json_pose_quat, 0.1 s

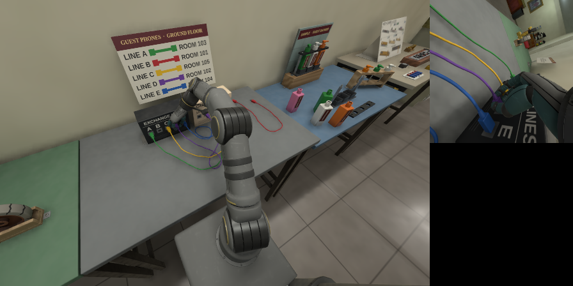R 572 2 69, 29 4 -96, -15 99 0, 12, tips 13 27 104, 19 51 106, 0 52 105. Base. Camera 7 120 580, 57 -32 -75, -49 -87 0
{"arm": {"position": [0.572, 0.002, 0.069], "rotation": [0.148, -0.073, 0.986, 0.011], "gripper": 0.012, "thumb": [0.013, 0.027, 0.104], "index": [0.019, 0.051, 0.106], "middle": [0.000, 0.052, 0.105]}, "base": [0.000, 0.000, 0.000]}

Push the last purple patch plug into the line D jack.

{"arm": {"position": [0.573, 0.002, 0.068], "rotation": [0.150, -0.070, 0.986, 0.010], "gripper": 0.024, "thumb": [0.013, 0.021, 0.104], "index": [0.018, 0.059, 0.105], "middle": [0.001, 0.058, 0.105]}}
